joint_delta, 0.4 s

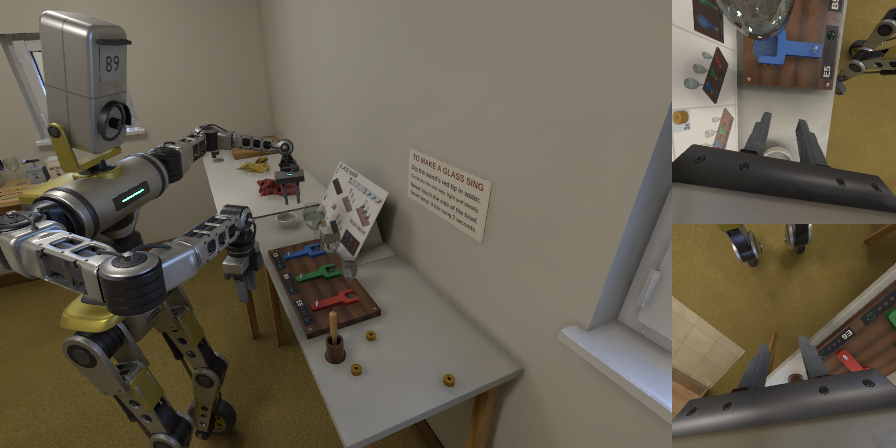R joints 87 18 -95 105 88 -85 87, 367 -10 183, -4 0 -100, 0 100 0, 41. L joints 82 99 -93 87 -74 77 -82, 314 555 184, 10 -23 -97, -91 -41 0, 35. Torso joints 462. Base. Camera 753 -687 746, -19 87 -46, 98 19 -5

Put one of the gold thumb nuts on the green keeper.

R498497500491501500494500 L499497500496500500499500 B516500492
